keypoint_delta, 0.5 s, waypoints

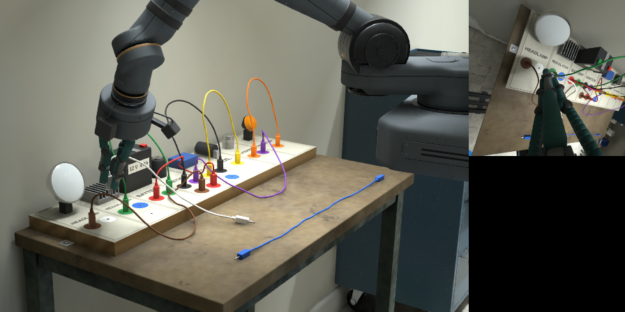R -233 463 1359, -24 90 37, -52 -44 73, 14. Base. Camera 585, 0 29 96, 100 -1 0

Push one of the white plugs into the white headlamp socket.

R496520505492493509506506489 B500500500
